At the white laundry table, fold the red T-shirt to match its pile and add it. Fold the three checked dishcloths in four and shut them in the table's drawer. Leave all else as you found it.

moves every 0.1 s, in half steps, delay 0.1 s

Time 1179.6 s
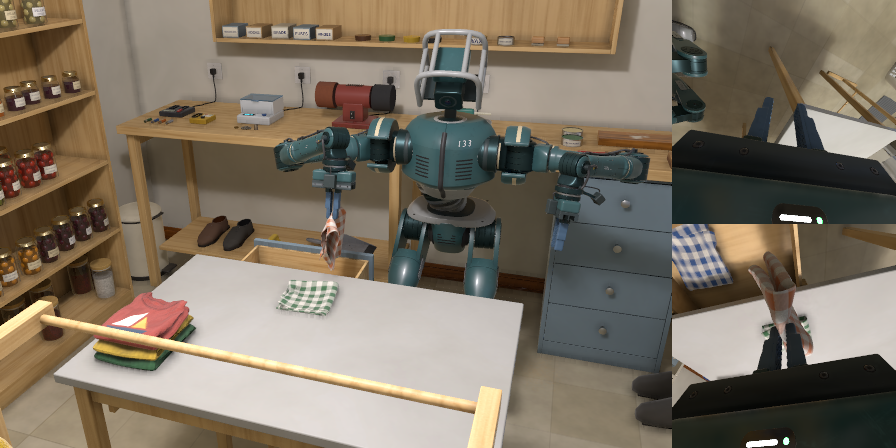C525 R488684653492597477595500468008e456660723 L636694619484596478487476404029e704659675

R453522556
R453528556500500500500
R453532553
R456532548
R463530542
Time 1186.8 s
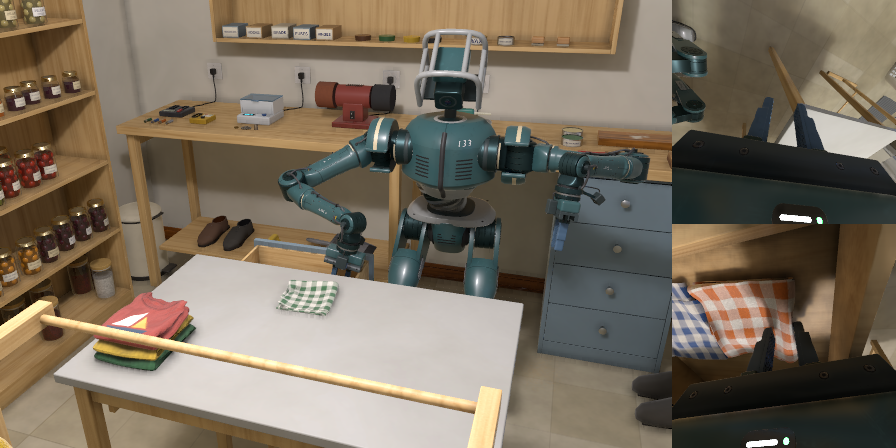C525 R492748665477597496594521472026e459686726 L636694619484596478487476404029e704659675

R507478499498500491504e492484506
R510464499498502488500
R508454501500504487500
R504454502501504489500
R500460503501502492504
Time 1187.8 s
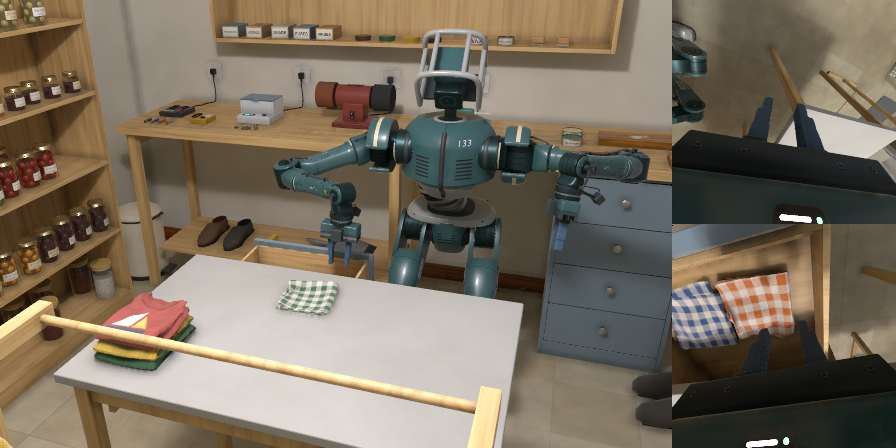C525 R494721665494600494595504468037e455677729 L636694619484596478487476404029e704659675

R498424501498500494504
R497430500499500496500
R497438497499500496500
R497452497e499476493
R497464497
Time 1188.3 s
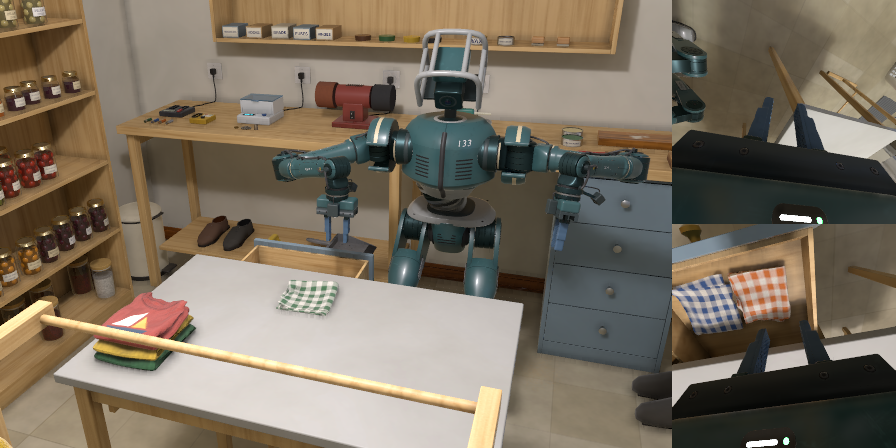C525 R493705665497600493595500468041e454670729 L636694619484596478487476404029e704659675

R499480498
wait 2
R500500500
R500500497
R500496484
R498494467
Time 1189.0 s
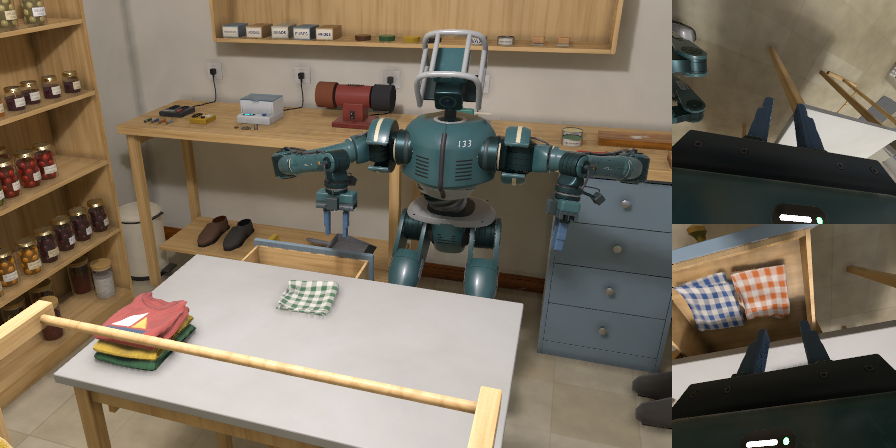C525 R493703664497600493595500468041e455669727 L636694619484596478487476404029e704659675

R498492449498498501500
R498492436498498504500
R495492426498498504500
R494494419498498504500
R493496417498498504500
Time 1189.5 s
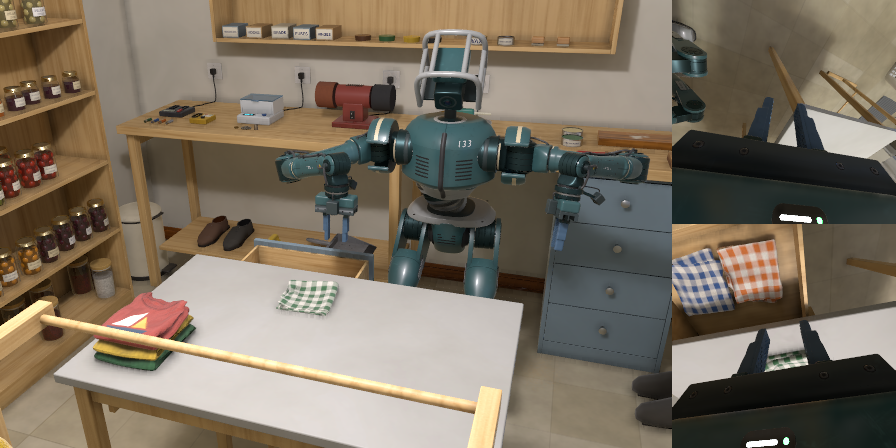C525 R492701648495600493595502469041e461668713 L636694619484596478487476404029e704659675

R493498417497498505500
R493500417498498507500
R491506418498498507500
R490514417498496507500
R488522421498496507500
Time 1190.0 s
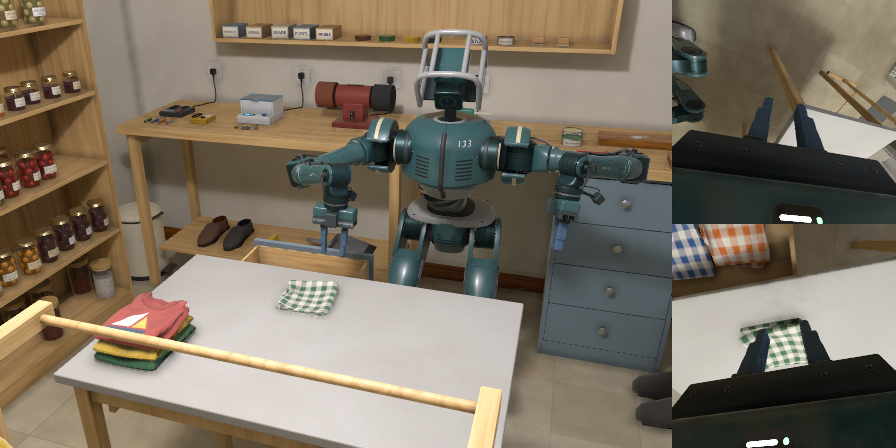C525 R489702624490599492596507472041e472666697 L636694619484596478487476404029e704659675

R490526427498498507500
R490528435500498506500
R492526447500498506500
R493520461
R495510478498500504500
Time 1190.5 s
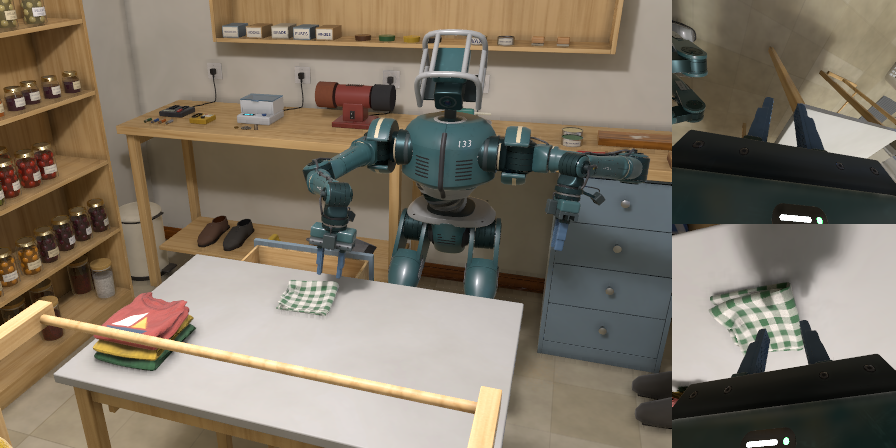C525 R487708610486599492596511474041e484666686 L636694619484596478487476404029e704659675

hold
hold
hold
R499512498
R499524496e502502499
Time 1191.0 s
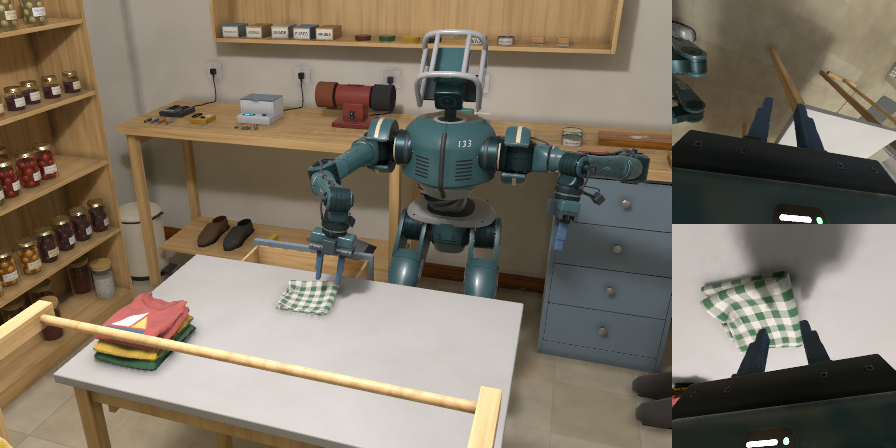C525 R487709608485598491596512473041e485666686 L636694619484596478487476404029e704659675

R499530493
R500526494
R500528494
R499526496
R500524497
